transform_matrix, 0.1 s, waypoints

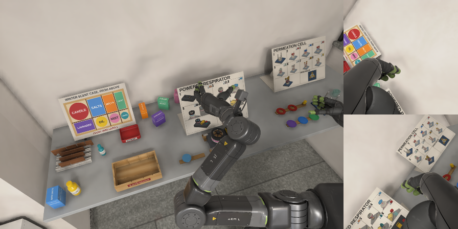R 419 9 381, 52 83 -21, 83 -55 -13, 96, tips 15 -12 123, 21 106 124, 4 106 125, -13 107 122, -28 104 102. L 356 438 556, 96 -25 -14, -24 -97 5, 96, tips 15 12 123, 21 -106 124, 4 -106 125, -13 -107 122, -28 -104 102. Base. Camera -226 537 1053, 67 8 -74, 3 -100 -8
right matrix: 0.221 0.827 0.517 0.419 0.103 -0.547 0.831 0.009 0.970 -0.130 -0.206 0.381; gripper: 0.096; thumb: 0.015 -0.012 0.123; index: 0.021 0.106 0.124; middle: 0.004 0.106 0.125; ring: -0.013 0.107 0.122; little: -0.028 0.104 0.102
left matrix: 0.145 -0.242 0.959 0.356 0.016 -0.969 -0.247 0.438 0.989 0.051 -0.137 0.556; gripper: 0.096; thumb: 0.015 0.012 0.123; index: 0.021 -0.106 0.124; middle: 0.004 -0.106 0.125; ring: -0.013 -0.107 0.122; little: -0.028 -0.104 0.102
base: 0.000 0.000 0.000

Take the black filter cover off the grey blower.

right matrix: 0.220 0.827 0.517 0.419 0.104 -0.547 0.831 0.013 0.970 -0.129 -0.207 0.381
left matrix: 0.145 -0.244 0.959 0.355 0.017 -0.968 -0.249 0.442 0.989 0.053 -0.136 0.555
base: -0.014 0.066 -0.012
